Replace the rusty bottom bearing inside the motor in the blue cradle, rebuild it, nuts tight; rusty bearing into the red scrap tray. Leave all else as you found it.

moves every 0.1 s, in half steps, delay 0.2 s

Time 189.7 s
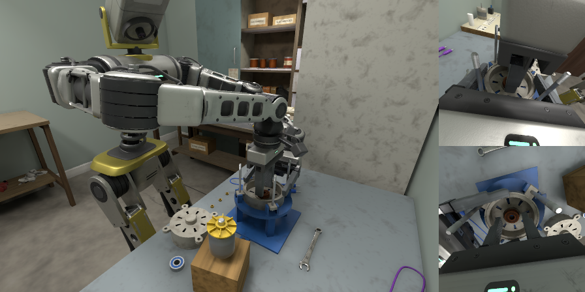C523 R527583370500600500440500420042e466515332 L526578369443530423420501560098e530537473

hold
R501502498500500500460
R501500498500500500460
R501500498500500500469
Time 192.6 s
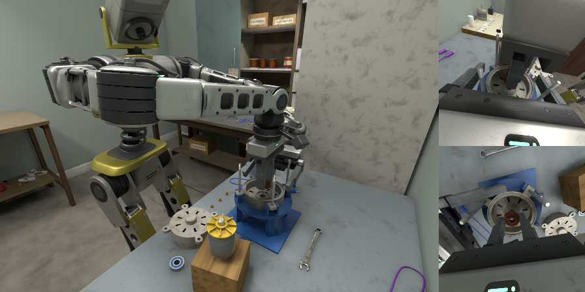C523 R527577370500600500440500420031e466512332 L527574369443531424420501560109e532534475

R492408491500504500500 L544468566500498500500
R480422477498508499500 L535476567500494500500e502478562
R456450450497512497500 L526496577499488502500e495486580
R433478422495516496500 L518516589499482502500
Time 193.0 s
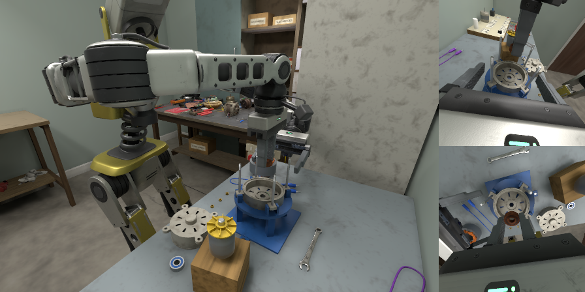C523 R526560369500600500439500421031e465504331 L535567381444531423419501559109e533530484

R422502407495518496500 L512528594500480500500
R417516403495518496500 L506532595500480500500
R416522402495520496500 L505536596502480501500
R416522402495520496500 L505536596500480503500
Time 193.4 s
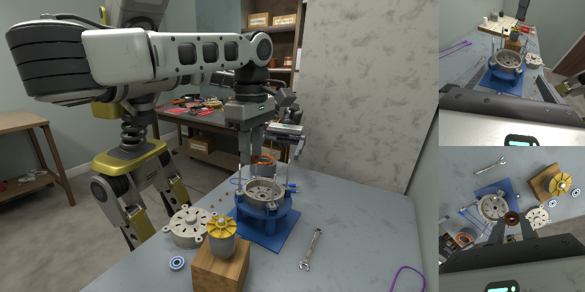C523 R515553357503600497432500427031e449502319 L539568397452531418414501550109e530529504

R416522402494518498500e387514469 L505536596499480502500
R414522400494518498500e388516481 L505538596500480500500
R414522400494520498500e390518490 L503538595502480501500
R417522400494520498500 L503536595502480501500
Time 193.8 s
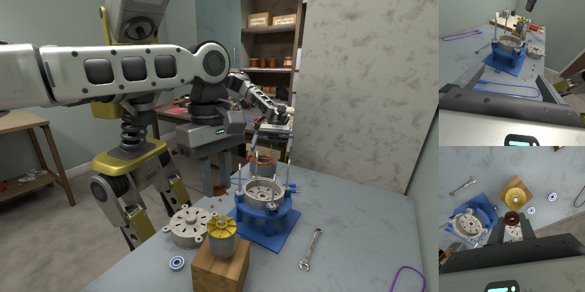C523 R497557335506600493422501438031e424505310 L541576418466530411407500536109e520530524

R417522400493518496500 L505534593500480500500
R416522402493518496500 L504532585500482500500
R414522400493520496500 L502524562499486502500
R415520399494520498500 L503516539499492502500
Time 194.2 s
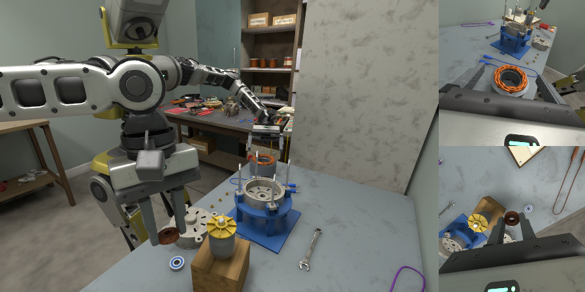C523 R476563311508599487413500451031e400510309 L542585442482531407402500519109e510528536

R416522402493520499500 L503508518
R416522402493518499500
R414522400491518498500
R414522400491520498500
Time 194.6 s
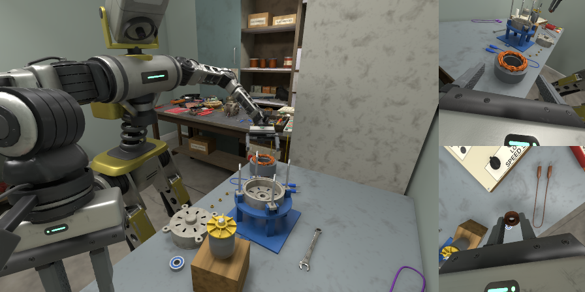C523 R457568289507598482407500465031e382514314 L542589452488530405401499512109e506527540

R416522402493520499500e473510516
R416520402493518499500e482510511 Le504492498
R414520400493518499500e493506505
R416520402491520498500
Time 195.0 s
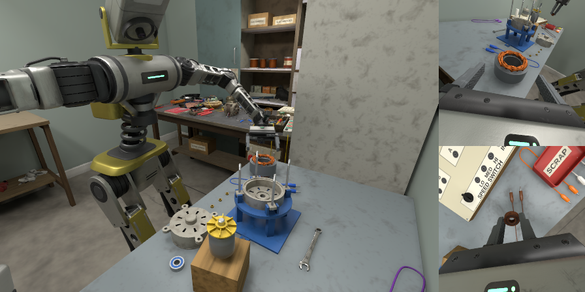C523 R438573267505597476402500478031e374515318 L542589452488530405401499512109e506527540

R416526402493520499500
R419528404492518501500
R431534418492516501500
R445538435494514500500
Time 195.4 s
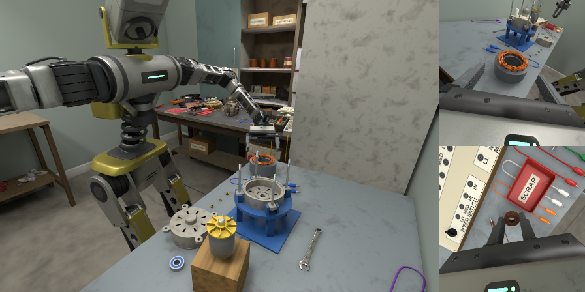C523 R421577248503596471400500491031e374515318 L542589452488530405401499512109e507526540

R470536461497510500500
R492532485497504500500
R501520498
hold
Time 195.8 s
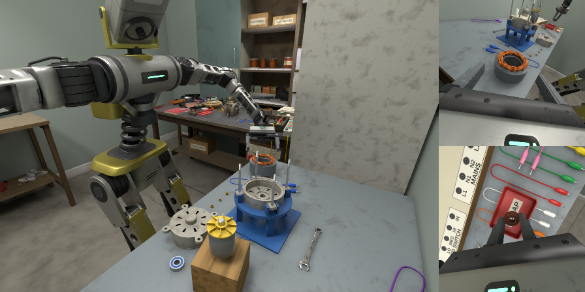C523 R406586231499594467400500503031e381515315 L542589452488530405401499512109e507526540

hold
hold
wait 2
R502500501
R500500503
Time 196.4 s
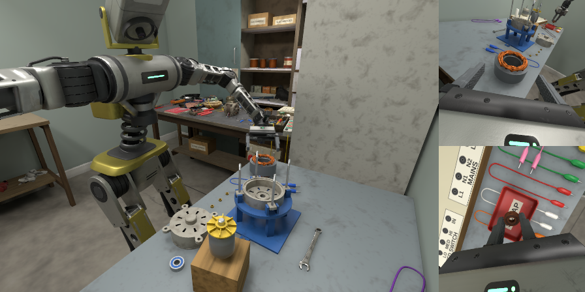C523 R406588231499594466400500503031e382515314 L542589452488530405401499512109e507526540

R500500503
hold
hold
hold
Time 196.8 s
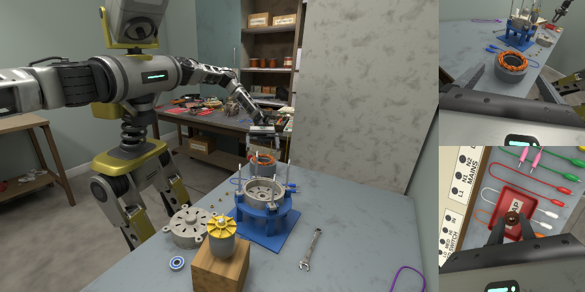C523 R406588231499594466400500503031e382515314 L542589452488530405401499512109e507526540

R501514498 L498506493
R503530500 L497514482
R503546500 L496518468
R501556498 L495518459
R500552500 L495520456
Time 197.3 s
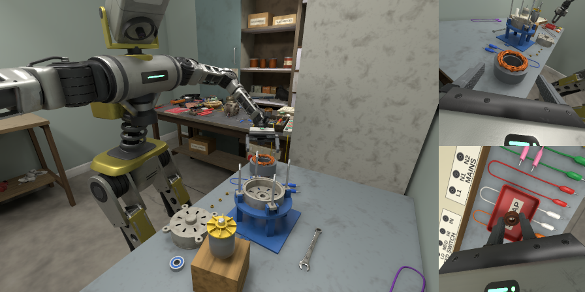C523 R407591231499594466400500503031e383516314 L542590450488530405401499512109e507527539

R500540500 L495520456
R500524500 L495520456
R500514500 L495520459
R502510501 L496516465
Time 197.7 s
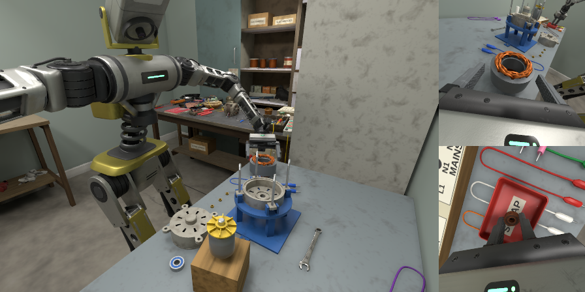C523 R407602231499594466400500503031e389518312 L541595441488530405401499513109e511532534

L496510473
L499506486
hold
hold
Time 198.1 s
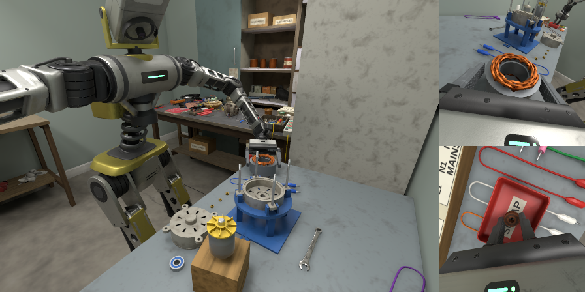C523 R407603231499594465400500504031e390518311 L540598433488530405401499512109e513536530

L498500499501500498460
L498500499501500498460
L500500500500498500460
L502498501500498500490
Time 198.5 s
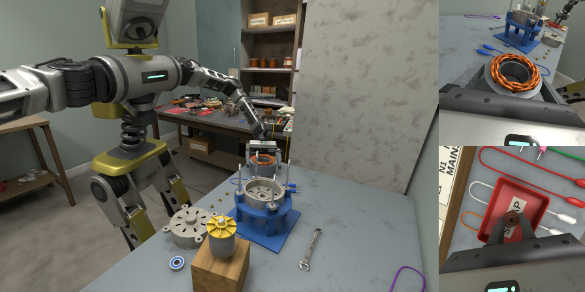C523 R407603231499594465400500504031e390519311 L540598433488530405401500512109e513536530

L502498501500500500490
L502498501500500500490
hold
hold
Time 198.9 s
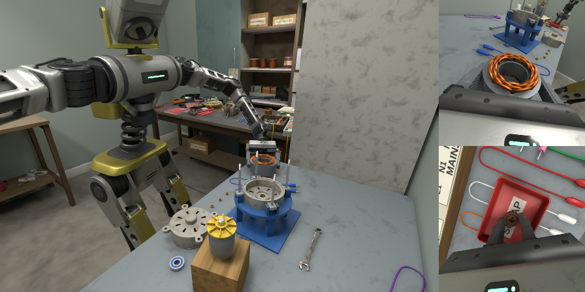C523 R407603231499594465400500504031e390519311 L540598433489530405401500512102e513536530

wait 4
L501498498
hold
hold
R500504503
R500500503503500500512 L501498498
hold
